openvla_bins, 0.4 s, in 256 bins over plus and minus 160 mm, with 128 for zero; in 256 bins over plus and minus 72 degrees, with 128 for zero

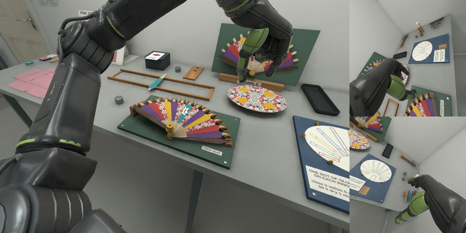R 557 46 83, 0 77 64, 58 -52 63, 96, tips 15 -12 123, 21 106 124, 4 106 125, -13 107 122, -28 104 102. L 179 -93 338, 8 76 65, -97 21 -12, 32, tips 15 -12 125, 15 -75 125, 6 -43 74, -10 -40 66, -21 -39 60. Base. Head 35 40. Camera 1251, 0 -77 -64

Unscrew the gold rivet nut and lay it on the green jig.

128 128 128 128 128 128 255 128 128 128 128 128 128 128 128 128 128 128 128 128 128 128 79 145 151 134 169 155 49 128 120 126 129 137 126 128 129 127 128 128 127 128 128 127 128 128 128 128 128
